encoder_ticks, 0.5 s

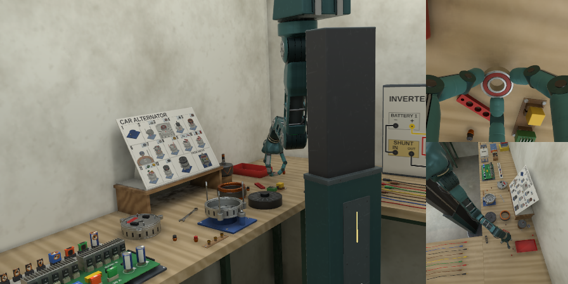R joints 28 13 88 18 -65 151, 481 -177 52, 0 -1 -100, -100 2 0, 34, tips 0 -26 152, 22 13 152, -21 12 152. Torso joints 810. Base. Camera -1051 967 552, 86 -47 -18, -49 -87 -6
2364,2192,3049,2256,1311,3764,34,0,-26,152,22,13,152,-21,12,152,810,0,0,2048

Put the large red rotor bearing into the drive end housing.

2201,2084,3282,2270,1177,3772,19,0,-5,142,-4,-2,137,4,-3,137,810,0,0,2048
